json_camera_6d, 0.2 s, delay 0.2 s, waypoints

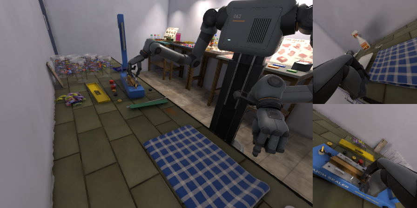R -149 -197 958, -11 87 48, -96 3 -28, 13, tips 17 32 124, 25 61 125, 6 62 124, -13 40 67. L 304 144 422, -14 97 19, 29 -14 95, 0, tips 24 -44 81, 24 -47 124, 6 -44 75, -13 -41 67. Base. Camera 395, 4 -86 -50
{"right": {"position": [-0.149, -0.197, 0.958], "rotation": [0.262, 0.489, -0.832, -0.959, 0.035, -0.282], "gripper": 0.013, "thumb": [0.017, 0.032, 0.124], "index": [0.025, 0.061, 0.125], "middle": [0.006, 0.062, 0.124], "ring": [-0.013, 0.040, 0.067]}, "left": {"position": [0.304, 0.144, 0.422], "rotation": [-0.946, -0.191, 0.263, 0.292, -0.141, 0.946], "gripper": 0.000, "thumb": [0.024, -0.044, 0.081], "index": [0.024, -0.047, 0.124], "middle": [0.006, -0.044, 0.075], "ring": [-0.013, -0.041, 0.067]}, "base": [0.000, 0.000, 0.000]}

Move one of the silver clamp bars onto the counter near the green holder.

{"right": {"position": [-0.150, -0.189, 0.963], "rotation": [0.264, 0.489, -0.831, -0.958, 0.035, -0.284], "gripper": 0.007, "thumb": [0.017, 0.036, 0.124], "index": [0.025, 0.057, 0.125], "middle": [0.006, 0.058, 0.124], "ring": [-0.013, 0.041, 0.066]}, "left": {"position": [0.304, 0.145, 0.422], "rotation": [-0.946, -0.191, 0.263, 0.291, -0.139, 0.946], "gripper": 0.000, "thumb": [0.024, -0.044, 0.081], "index": [0.023, -0.047, 0.124], "middle": [0.006, -0.044, 0.075], "ring": [-0.013, -0.041, 0.067]}, "base": [0.000, 0.000, 0.000]}
